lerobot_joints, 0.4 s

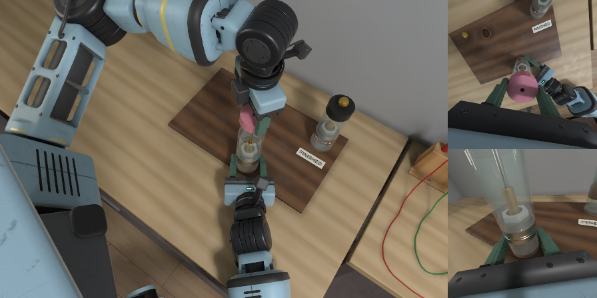R joints 80 -6 -79 78 -150 22 22, 486 296 37, 33 91 -27, 94 -34 0, 57. L joints -32 127 77 101 110 -98 -132, 487 298 231, 0 0 -100, 1 -100 0, 57. Torso joints 403. Base. Camera 310 -16 774, 16 43 -89, 94 -33 1
{"right_j1.pos": 80.5, "right_j2.pos": -5.9, "right_j3.pos": -78.6, "right_j4.pos": 78.0, "right_j5.pos": -150.5, "right_j6.pos": 22.2, "right_j7.pos": 22.1, "right_grip.pos": 52, "left_j1.pos": -31.9, "left_j2.pos": 127.0, "left_j3.pos": 76.8, "left_j4.pos": 100.6, "left_j5.pos": 110.4, "left_j6.pos": -98.3, "left_j7.pos": -132.5, "left_grip.pos": 51, "t1.pos": 402.6, "forward.pos": 0.0, "left.pos": 0.0, "turn_left.pos": 0.0}

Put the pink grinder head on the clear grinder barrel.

{"right_j1.pos": 80.4, "right_j2.pos": -5.8, "right_j3.pos": -78.5, "right_j4.pos": 78.0, "right_j5.pos": -150.5, "right_j6.pos": 22.1, "right_j7.pos": 22.2, "right_grip.pos": 42, "left_j1.pos": -32.4, "left_j2.pos": 126.7, "left_j3.pos": 76.3, "left_j4.pos": 101.6, "left_j5.pos": 109.8, "left_j6.pos": -97.3, "left_j7.pos": -132.1, "left_grip.pos": 39, "t1.pos": 402.6, "forward.pos": 0.0, "left.pos": 0.0, "turn_left.pos": 0.0}
